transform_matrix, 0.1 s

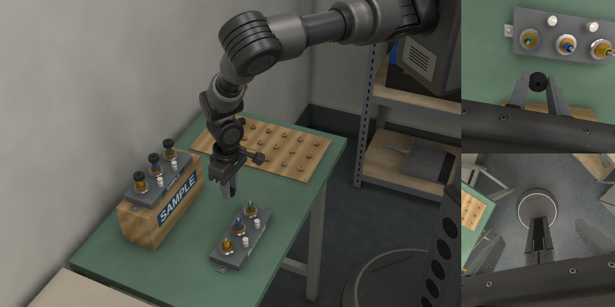R 305 -81 478, 0 0 -100, 0 -100 0, 110. L 122 651 105, 0 -1 -100, -58 82 -1, 26. Base. Camera -889 1000 1125, 72 -26 -64, -37 -93 -5
right matrix: 1.000 0.000 -0.001 0.305 0.000 -1.000 0.000 -0.081 -0.001 0.000 -1.000 0.478; gripper: 0.110
left matrix: -0.816 -0.578 0.002 0.122 -0.578 0.816 -0.008 0.651 0.003 -0.007 -1.000 0.105; gripper: 0.026
base: 0.000 0.000 0.000

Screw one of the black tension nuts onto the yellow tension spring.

right matrix: 1.000 0.001 0.000 0.305 0.001 -1.000 0.000 -0.081 0.000 0.000 -1.000 0.478
left matrix: -0.733 -0.680 0.003 0.070 -0.680 0.733 -0.008 0.679 0.003 -0.008 -1.000 0.104; gripper: 0.017
